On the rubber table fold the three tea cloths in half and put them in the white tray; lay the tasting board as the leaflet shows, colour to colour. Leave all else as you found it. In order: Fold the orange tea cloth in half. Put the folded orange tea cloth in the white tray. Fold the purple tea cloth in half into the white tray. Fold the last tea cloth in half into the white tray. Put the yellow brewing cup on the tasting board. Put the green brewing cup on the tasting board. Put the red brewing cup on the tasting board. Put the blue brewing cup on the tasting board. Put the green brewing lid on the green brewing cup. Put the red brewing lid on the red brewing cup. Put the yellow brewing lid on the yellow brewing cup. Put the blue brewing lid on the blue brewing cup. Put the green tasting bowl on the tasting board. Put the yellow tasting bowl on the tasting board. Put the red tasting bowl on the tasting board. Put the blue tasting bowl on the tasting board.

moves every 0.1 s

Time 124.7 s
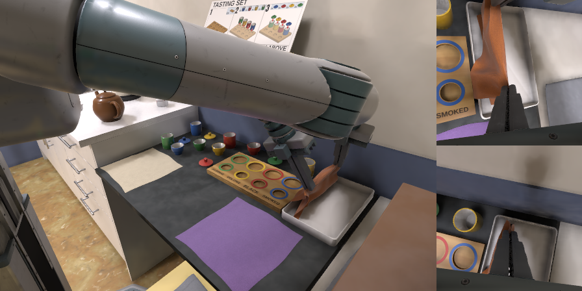C527 R592616428514594532575510435003e534532339 L560616397545589490563460434003e475536467

R511511487500501497500 L510511486499500499500e505506480
R511512488499501497500 L510512487499500499500
R510513488499500497500 L509513487
R509513488 L509514488499500499500
R509514489500500497500 L508515488
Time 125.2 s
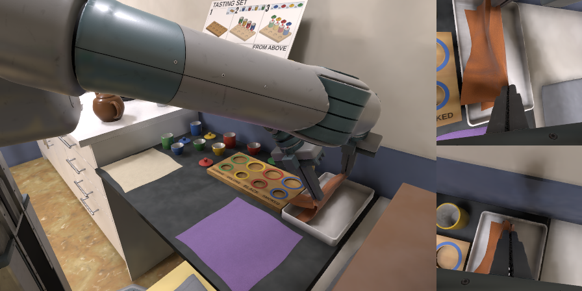C527 R597622423517594531575507435003e533534338 L565621392546588489563459434003e477539459

R509514489 L508515489499500499500
R508514490 L507515489499500498500
R508515491500500498500 L507515489
R507515491500500498500 L507516490498500499500
R507515491499500498500 L507516490498501499500
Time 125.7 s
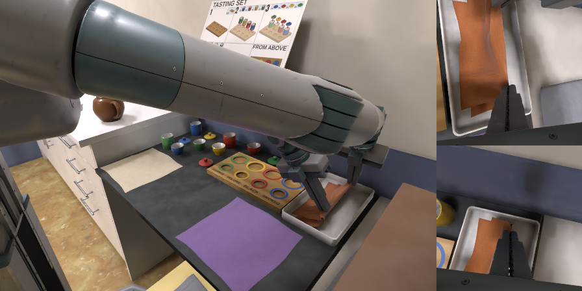C527 R601628418519593531575506435003e532538339 L569628388548587488562457435003e477543452

R507515491499501498500 L506516490
R506514492499500498500 L505515491499500499500
R505513493 L504513492499500499500
R504511494 L503511493
R503508496 L502509494
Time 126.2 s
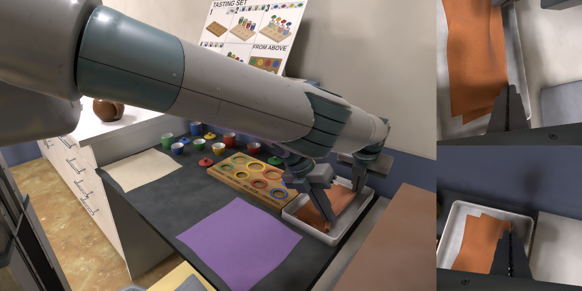C527 R604635415521593530576504435003e530541342 L572634385549586486561455435003e477547445

R502506497 L501507495
R501503498500501499500 L501504496
hold
hold
R498499500500500499500
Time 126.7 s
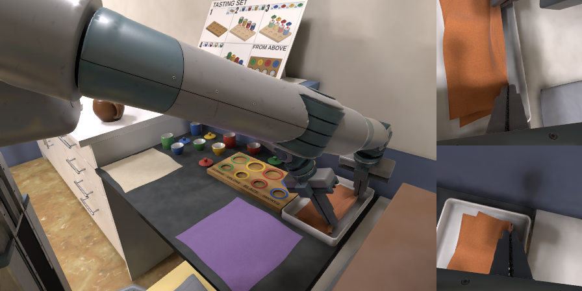C527 R606637414521593529575504434003e529542344 L573636383549586486561455435003e477548442

hold
hold
R497498500500500500515 L497500499499500500516
hold
hold
R497498500
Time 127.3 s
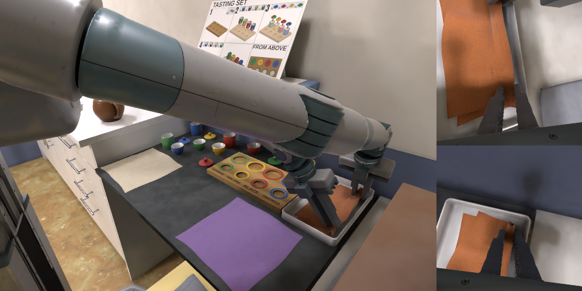C527 R606637414521593529575503434018e529542345 L573637383549586486561454435019e476549442

hold
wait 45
R498496499 L499497500
R499493498 L500494499e503495496
R501490496 L502491497
R502487494 L504487495499500499500
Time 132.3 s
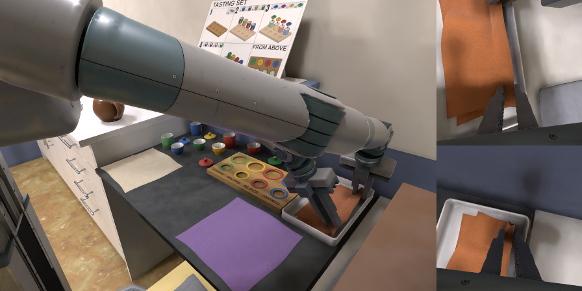C527 R606636414521593529575503434018e529541344 L573636383549586486561454435019e477547442

R502485494 L504485494498500498500
R502483494 L503484495498500497500
R501483496 L501484497
R499482498 L500483499499500498500
R497483500 L498483501499500499500
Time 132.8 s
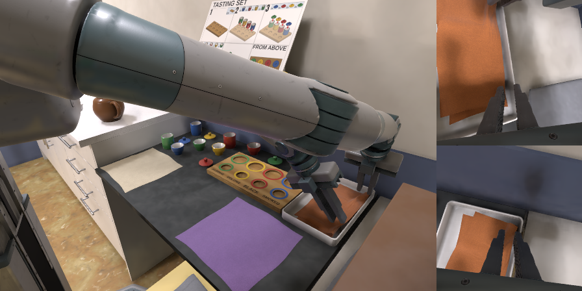C527 R608631412521593529575503434018e531538340 L575631381551585484560452436019e478545443

R496482501 L497483502499500499500
R496483502 L496484503
R496486503 L496486503499500499500
R496490502
L497495502
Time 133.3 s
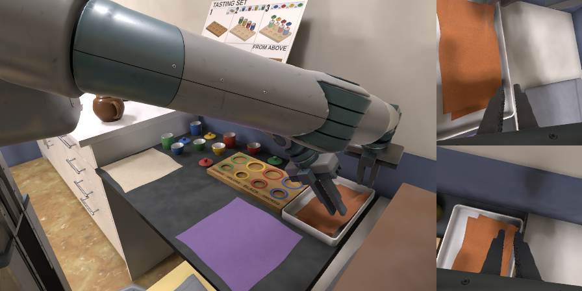C527 R607625413522593529575503434018e533535337 L574625381552584483559450437019e478544448

hold
hold
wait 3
R497497499
hold
hold
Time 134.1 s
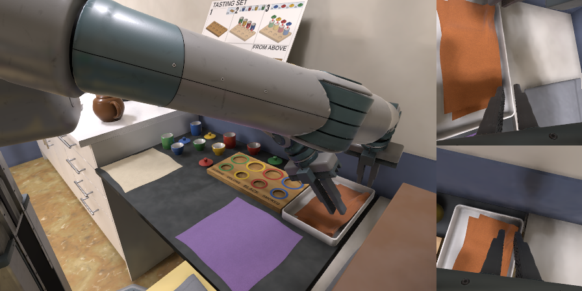C527 R607624412521593529575503434018e533535336 L574624382552584483559450437019e478543448

hold
hold
R495498502 L491495503500501501532e502494506
R492499503499502500500 L481490506501501503500
R488500504498503500500 L468485509501501505500
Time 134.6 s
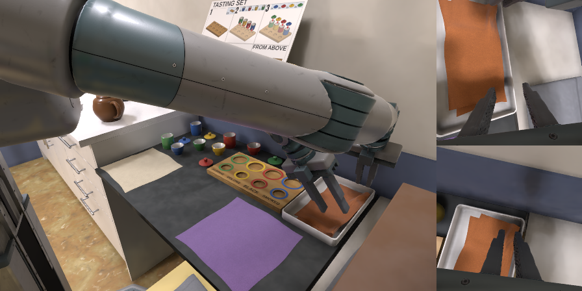C527 R606624413522593529575503433018e533535335 L571623383551585483560451436050e478542450

R486502505497504500500 L456482509502502507500
R485504506496505500500 L447482509502502508500
R485506507496505501500 L442484506502502509500e495489530
R486507508497505501500 L439488503503502509500e495490525
R487509507497504501500 L436492500503503510500e496493519
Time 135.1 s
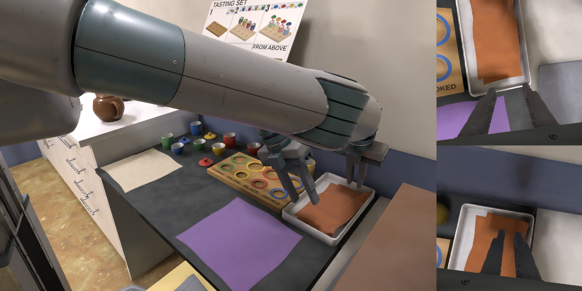C527 R601627415522595523570501429018e533535337 L550617385541590484563460434051e476538463

R489511506498503500500 L433497496504503512500e497495512
R490513507 L430500492505502513500e499497505
R491515508 L430501488505502513500e501499498
R492517507 L432502485505502513500e502501494
R493516505 L437502484504502512500e503503490
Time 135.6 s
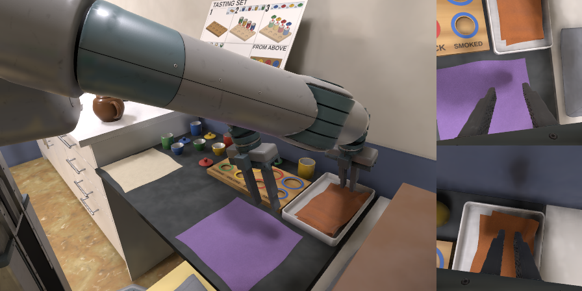C527 R597633418523595521569500427018e531538342 L523617381525596489566474430051e475537466

R494515505 L443503484504501511500
R496513503 L451503486504501509500
R496511503 L460503488503501507500
R497508502 L470502490502501505500
R497505502 L478502493501500504500
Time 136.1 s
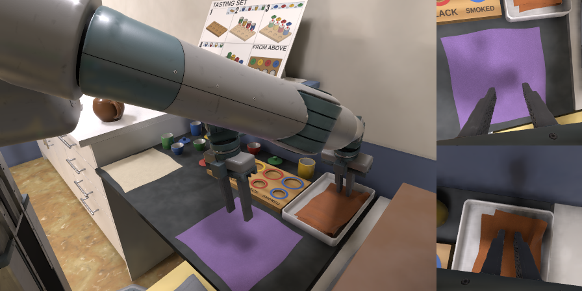C527 R596638420523595521569500427018e528541346 L507618376515599493567484428051e476539462

L486501496
hold
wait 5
R498499500
R498500500
R496500500
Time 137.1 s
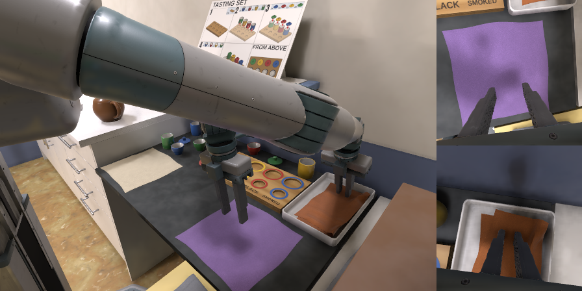C527 R596639420523595521569500427018e528542347 L504619375513599493568486428051e476540461

R495500501
R493500502
R491500502
R490500503
R490500503
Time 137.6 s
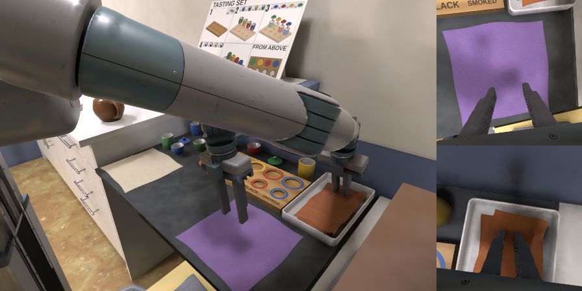C527 R594639421523595521569500427018e528542346 L504619375513599493568486428051e476540461

R490500503
R490500502
R491500502
R493500501
R494500501
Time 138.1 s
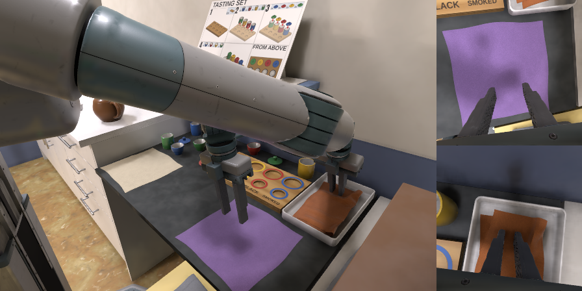C527 R592639422523595521569500427018e529542344 L504619375513599493568486428051e476540461

hold
R497500500
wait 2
R500500499
R503500497
R505500496
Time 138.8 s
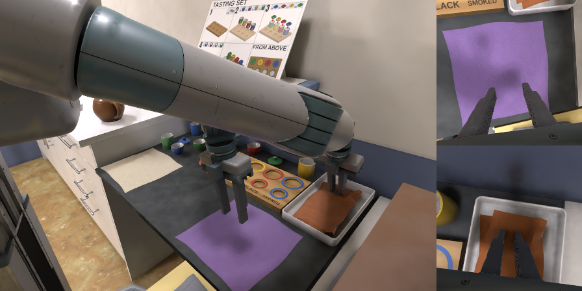C527 R592639422523595521569500427018e529542344 L504619375513599493568486428051e476540461

R506499496
R505494497
R503488497
R499482497499500501500
R495478497498500502500
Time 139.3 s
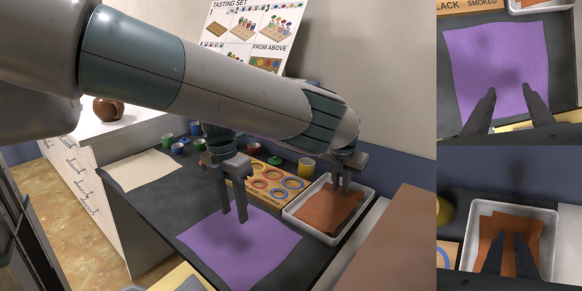C527 R594636421522595521569500427018e529541344 L504619375513599493568486428051e476540461

R489475496
R484473495497500502500
R480471493497500503500
R477470493
R479474493498500503500
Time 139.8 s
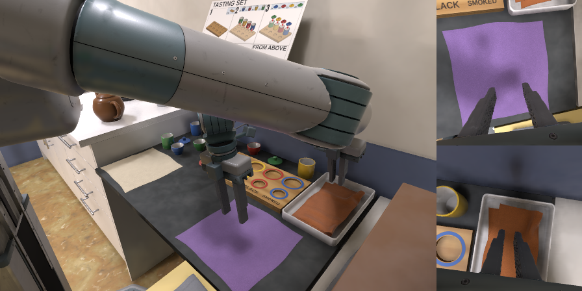C527 R587625418519596518569500427018e533534337 L504619375513599493568486428051e476540461

R482479495e507486491
Re503492496
R493493498
hold
hold
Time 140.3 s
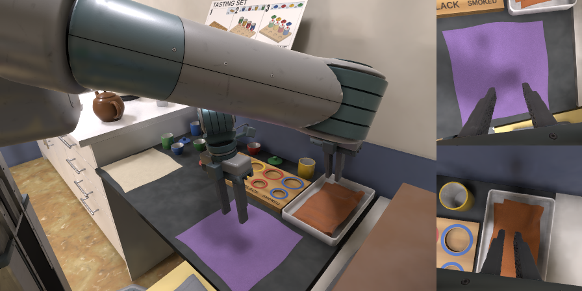C527 R584621417518597517569500427018e535531333 L504619375513599493568486428051e476540461

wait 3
R499499501
R499500502
hold
R499499501
hold
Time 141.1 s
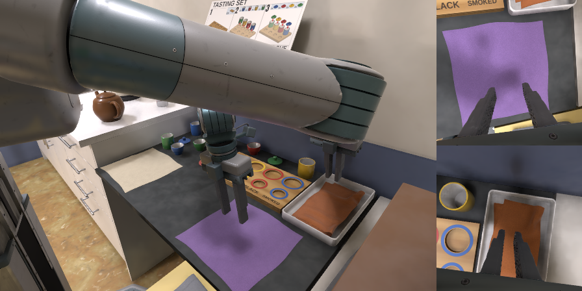C527 R584622418518597517569500427018e535531333 L504619375513599493568486428051e476540461

hold
Re501496506
Re502490507
Re504484510
Re504481510
Re504479511
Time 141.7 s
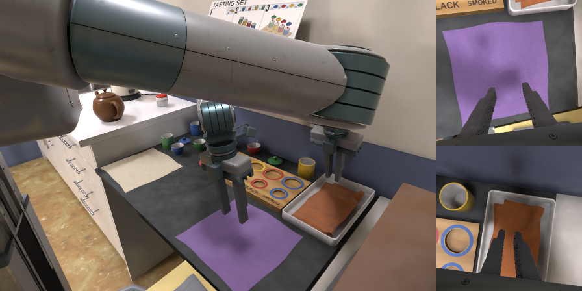C527 R584622418518597517569500427018e536526334 L504619375513599493568486428051e476540461

Re504479513
Re502482511
hold
hold
hold
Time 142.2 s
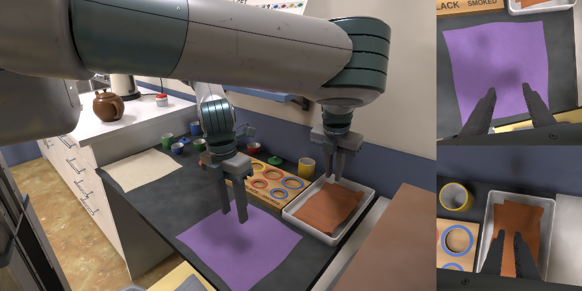C527 R584621418518597517569500427018e538519337 L504619375513599493568486428051e476540461

hold
R497499500499500500524 L499499500500500500492
R489500497499500501500 L497500499
R478501493498500502500 L494502497501501501500
R465503487497500503500 L490505494501501502500
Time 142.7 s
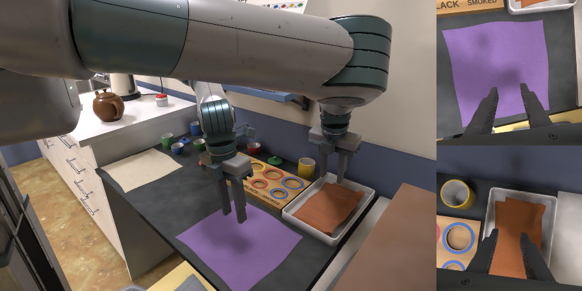C527 R582622417517597516569500427042e538519336 L504619374513599493568486428043e476540460

R454504483496500503500 L488507491502500503500e503502489
R448505480496500504500 L486508490502500503500
R444506479496500505500e503494486 L486508490502500503500
R444506479495500505500 L485509491502500503500
R443506479495500505500 L485509490502500504500
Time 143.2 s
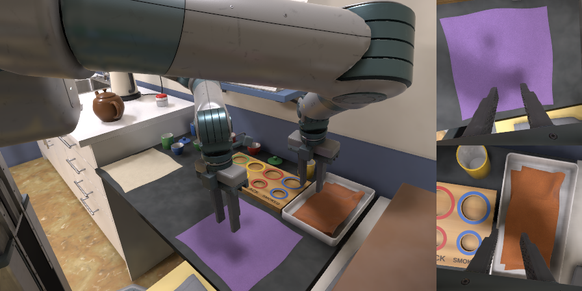C527 R562624409512599511569500427042e539516329 L499623370509600496568491427043e477542455

R444506479495500505500 L485509490502500504500
R443506478495500506500 L486508490502500504500
R443506479495500506500 L486508490
R444506480495500506500e500502496 L486508490502500503500
R447506480495500505500 L486508491501500503500
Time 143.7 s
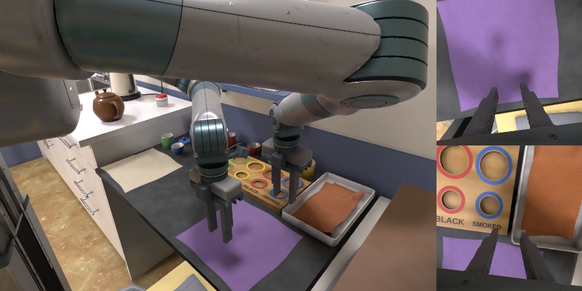C527 R540627400505600504569500427042e539516325 L494626366504600499568496427043e477545450

R451505482496500504500 L487507491501500503500
R460504486497500504500 L490506493501500502500
R470503489497500503500 L492504495501500502500
R482501494
hold
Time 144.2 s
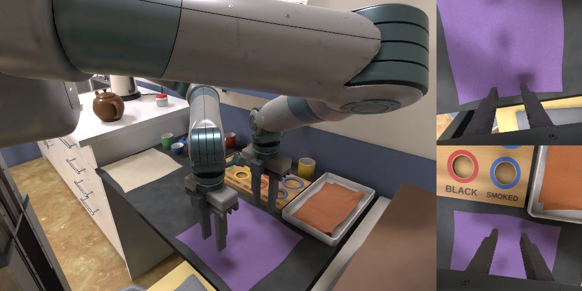C527 R526629395501600500569500427042e539517324 L490629363500600500569500427043e476548446

L498500500
hold
R499499500
hold
hold
R499499500
hold
R499499500
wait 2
R500507500500501500500 L499506500500501500500
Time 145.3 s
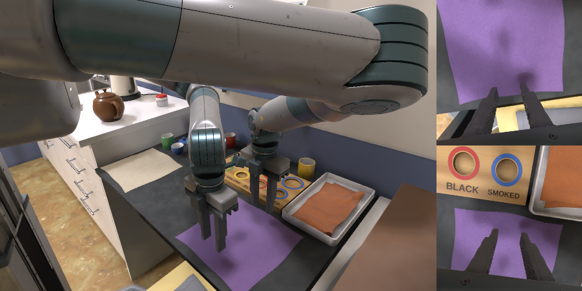C527 R525629394500600499569500427042e539517324 L490629363500600500568500427043e476548446

R500515501 L499514501
R500523501500502500500 L498522501500502500500e495508497
R500525502 L498525501e494509497
R500523502501502500500 L498524501
R499520501 L498520500500501499500
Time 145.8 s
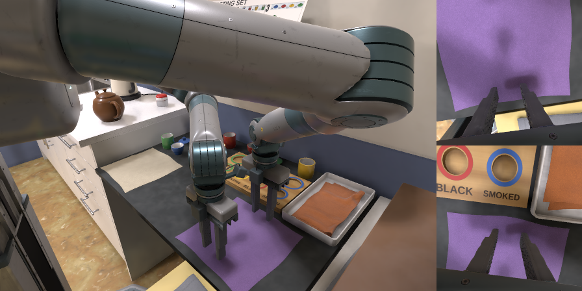C527 R525637395500600499567500426042e538523325 L490637363500600500567500426043e474551444

R499514501 L499515500
R499510501 L499510500
hold
R499502501
hold
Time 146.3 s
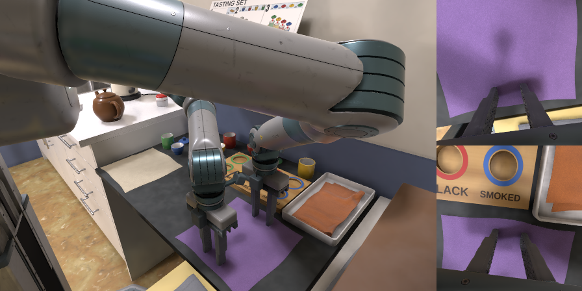C527 R525641395500600500567500425042e537526326 L490641363500600500567500425043e473553444

hold
R499502501500500500497 L499501501500500500497
hold
R499501501500500500497 L499501501500500500497
hold
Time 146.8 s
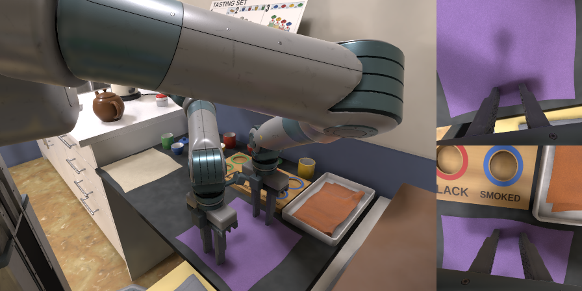C527 R525641395500600500567500425037e537526326 L490641363500600500566500425038e473553444

R499501500500500500497 L499501501500500500497
hold
R499501500500500500497 L499501501500500500497
hold
R499502500500500500497 L499501501500500500497
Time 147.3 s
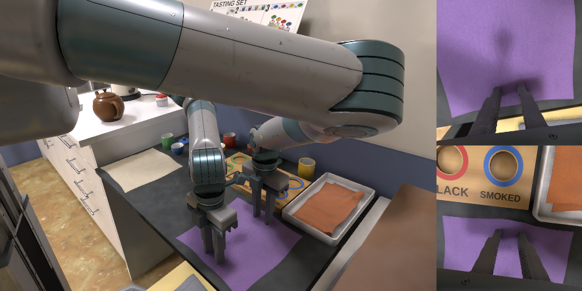C527 R525641395500600500567500425030e537526326 L490641363500600500566500425031e473553444

hold
R499501500500500500497 L498501501500500500497
hold
R498501500500500500497 L499501501500500500497
hold
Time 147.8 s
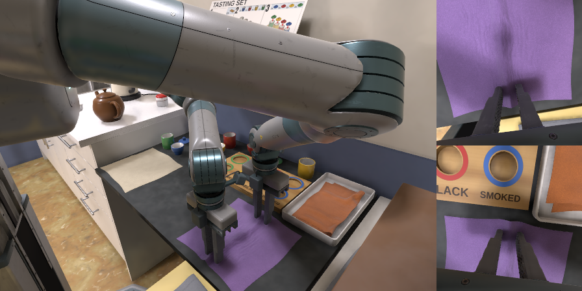C527 R525641395500600500567500425026e537526326 L490641363500600500566500425026e473553444

R498502500500500500497 L499501501500500500497
hold
R499501500500500500497 L499501501500500500497
hold
R499501500500500500497 L499501500500500500497
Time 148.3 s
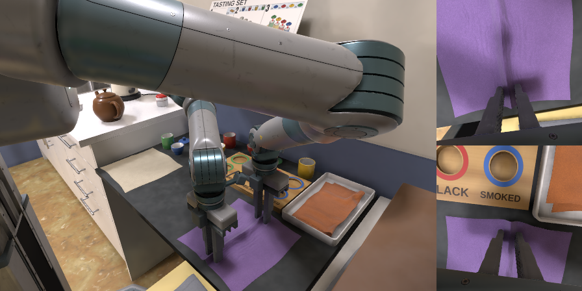C527 R525641395500600500567500425019e537526326 L490641363500600500566500425018e473553444

hold
R498501500500500500497 L498501500500500500497
hold
R498502500500500500497 L498501501500500500497
hold
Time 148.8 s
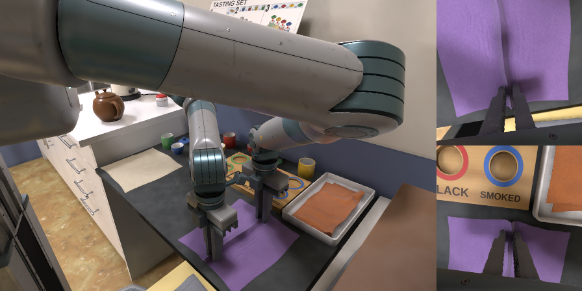C527 R525641395500600500567500425014e537526326 L490641363500600500566500425014e473553444

R498501500500500500497 L498501501500500500497
hold
R499501500500500500497 L499501501500500500497
hold
R499501500499500500497 L499501500500500500497
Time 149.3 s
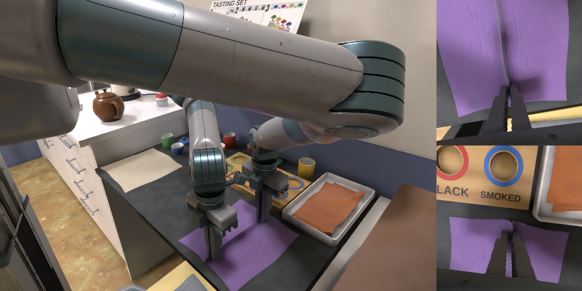C527 R525641395500600501567500425003e537526326 L490641363500600500566500425003e473553444

hold
hold
R499502500500500500500
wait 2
R499497500 L498497501
R499492500 L499492501
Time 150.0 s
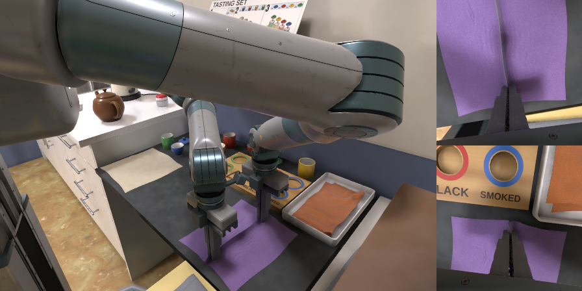C527 R525641395500600500567500425003e537526326 L490641363500600500566500425002e473553444

R499484500e503489500 L499484500500499499500
R499475500e505481497 L499475500
R499468500 L499469500
R499464500501500499500 L500464500500500499500e510480504
R501462501 L501463500500500499500e510478504
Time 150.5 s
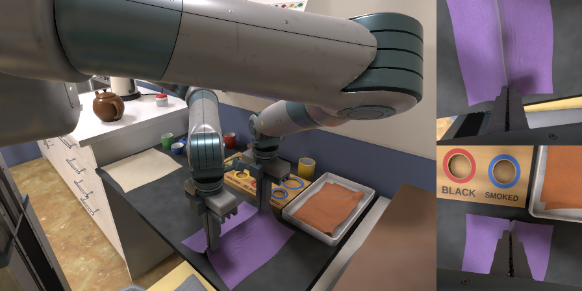C527 R526631395501600501567500425003e539519324 L490630363501600500567499426002e476549446

R502463500 L502463500
R502466500 L502466499500500499500
R503468501 L504468500
R505470502502499499500 L506470501500499497500
R509472504504499499500 L510472502499499495500
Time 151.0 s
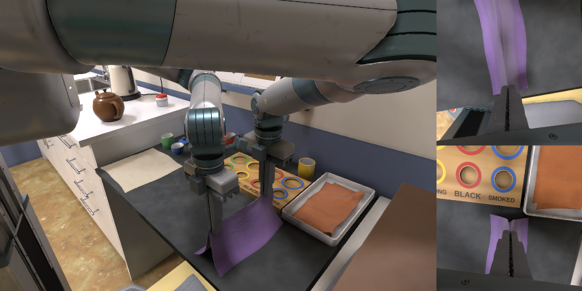C527 R528617395502600502567501426003e540510321 L492617363503600500567497426002e479541447

R515474506505499499500 L516473505499499494500
R521474510506500499500 L522475508498499493500
R527475513506500499500 L528475511498499493500e505480514
R531477515507500499500e500489493 L532477514498499493500
R534479517507500498500e501490496 L535479516499499493500
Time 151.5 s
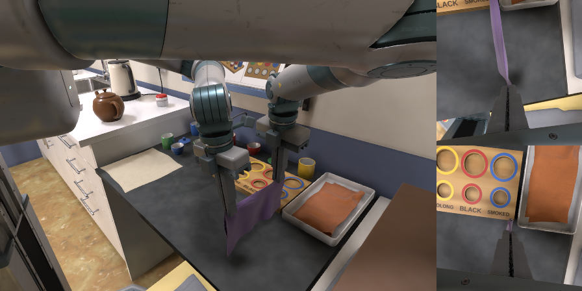C527 R537608400502599511567506426003e541505316 L503607367513599497567489427002e481534451

R536480518507500498500 L536481518499499493500
R536484519507500498500 L536484520498499493500
R535486521507500498500 L535486521498499493500
R533491522506500498500 L533491522498499493500
R530494522506500498500 L530495523498499493500e495493520
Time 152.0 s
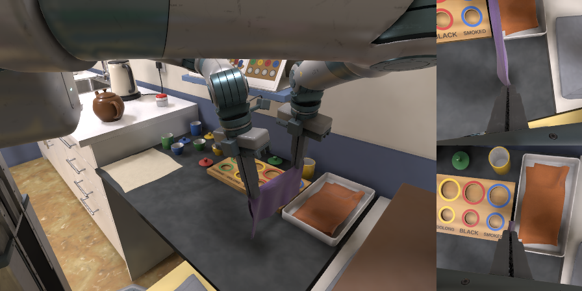C527 R552602408504598520568511427003e541504316 L517602375522597496567482428002e481529459

R528497522505500498500 L527497523498499494500
R527498522504500498500 L527498523498499494500
R527499523504501497500 L526499523498499494500
R528499523504501497500 L527499524498499494500
R528499524504501497500 L527499524498499494500
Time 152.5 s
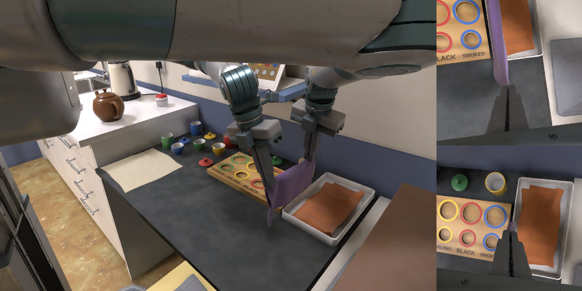C527 R564602416507597525568514428003e541506321 L529602384530595494566475430002e478528466

R528499525504500497500 L527500524498499494500e493499518
R528500525504501498500 L527500524498499494500e493499517
R527501525504501498500 L527501525498499494500e493499516
R527501524504501497500 L526501524498499494500
R524501523 L525501522498500495500
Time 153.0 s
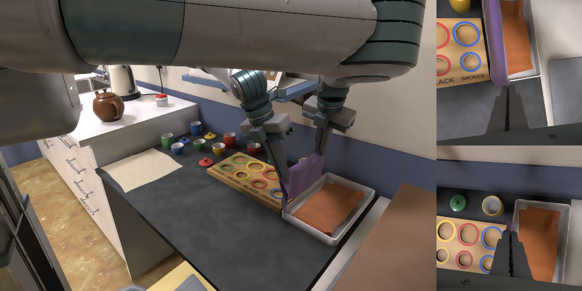C527 R575603426509595530567516428003e540510330 L540603394537592492565468431002e475528473

R522502520503501497500 L522501520498500495500
R519501519503500498500 L519501517
R517501516503500498500 L516502515499499497500
R513501514 L513501512499499497500
R510501510 L509501509
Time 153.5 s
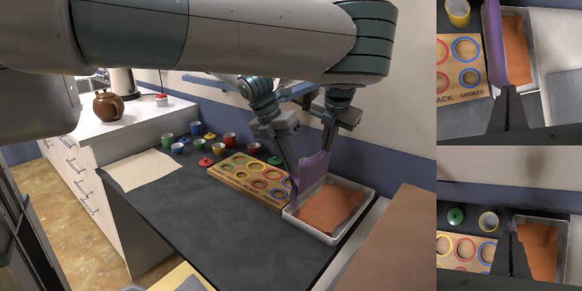C527 R583604433511594533568517428003e538514338 L548604401541591490564464432002e473529477

R507500508501501499500 L506500507499500498500
R504499504501501499500
L501499501
hold
hold
